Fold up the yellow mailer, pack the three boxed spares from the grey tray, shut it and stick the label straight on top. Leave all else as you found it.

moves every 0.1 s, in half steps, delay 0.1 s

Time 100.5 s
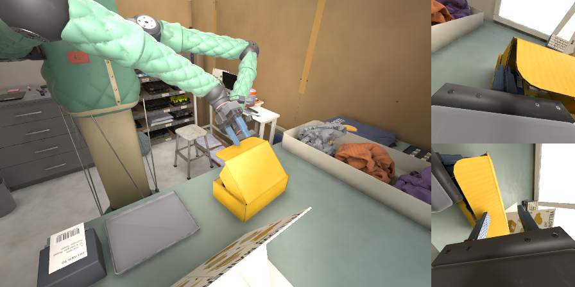C531 R523587401548564440540423450060e425492354 L548611412564528428426495433002e547534555

L510506499
L504502517504502502520
L484494545511502507500
L488488565517504512490
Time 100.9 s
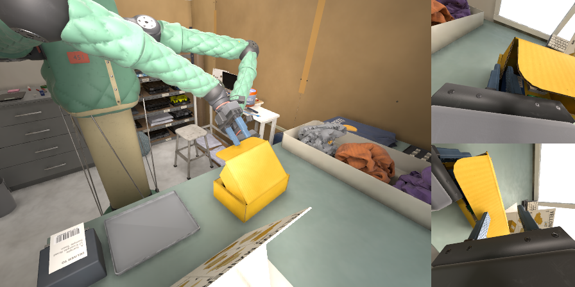C531 R523587401548564440540423450060e424492354 L548611413563529428426496433023e546533556

L524490569521506514500
L561496560523506514478
L582500542525506516500
L583502518526504519500
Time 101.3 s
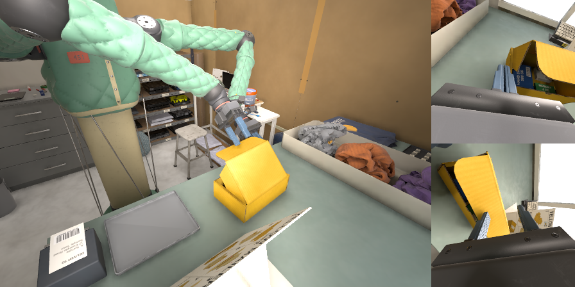C531 R523587401548564440540423450060e424492354 L552608427558544431424499435000e542521570

L567504492528502521500
L549506471528500523500
L542506458528498523500
L539506450530500525500
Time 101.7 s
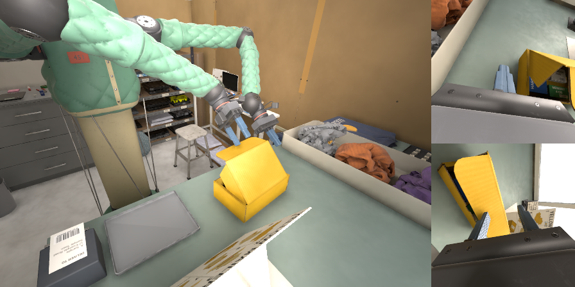C531 R523587401548564440540423450060e424492353 L566608426548565441423500437000e541519571

L539506448530500525500
L539506448530500525500e531514427
L537506449528500523500
L539504446528500523500
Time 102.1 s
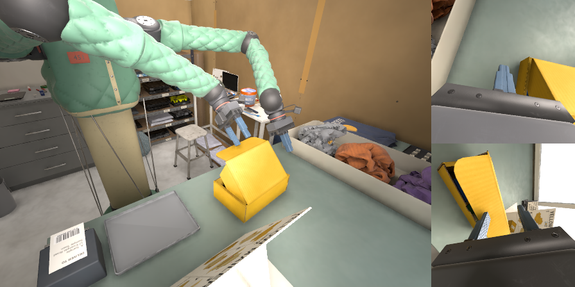C531 R523587401548564440540423450060e424492354 L574608416535583457423500436000e548523557

L537508449530500525500
L537506447528500525500
L533508447528500523500
L521510446528500523500
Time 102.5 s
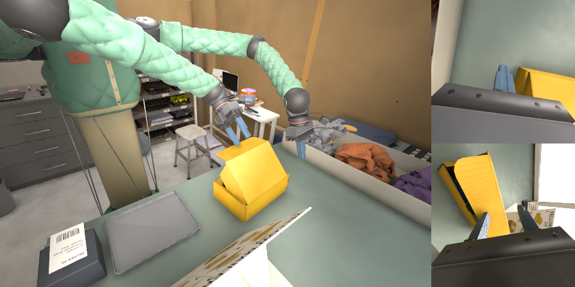C531 R523587401548564440540423450060e424492354 L582608404519595476423499437000e553527537

L506512440528500523500
L482516436526500521500e509508388
L450522435524500518500e504506394
L432524437521500516500
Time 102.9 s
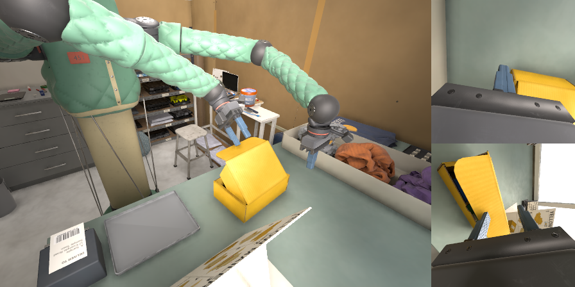C531 R523587401548564440540423450060e424492354 L583610391502600496422499437000e556531513

L423526440521500514500
L421528440521498516500
L421530442519500516500
R504504500 L422534454515500513500e487516424
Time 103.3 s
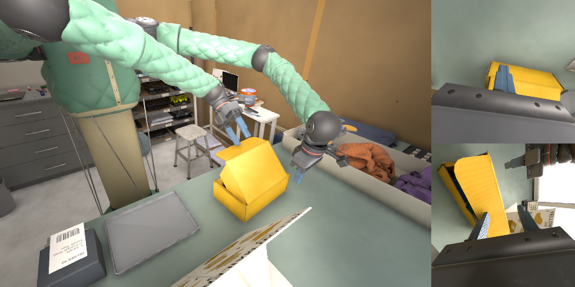C531 R523587401548564440540423450060e425492354 L566615378490599512423500436000e555535493

L430536475509500507500
L447532491504500502500
L464524499
L482514498500500502500
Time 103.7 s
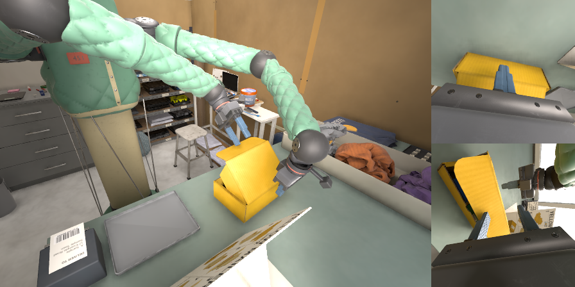C531 R523587401548564440540423450060e425492354 L551621371484597520423500437000e553539482

L494510497
hold
hold
hold
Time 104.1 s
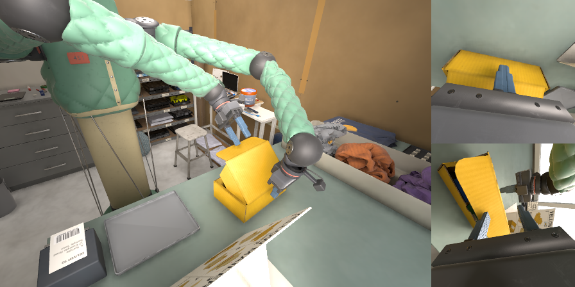C531 R523587401548564440540423450060e425492354 L548623371483597520423500437000e552540482

L495504506
R502506498 L489502511
R505514492500498500500 L491504507
R507528489 L498504502
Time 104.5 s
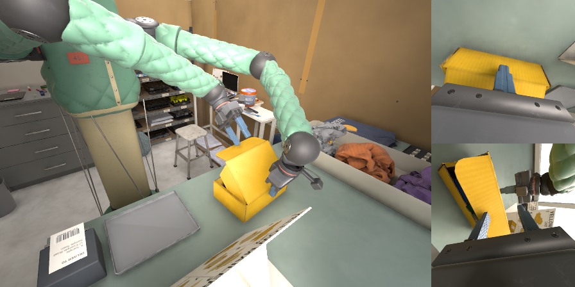C531 R523587401548564440540423450060e425492354 L546622373483597520423500436000e553540483

R507544489500498500500
R507558493
R509560491e493546485
R511554489e488560479
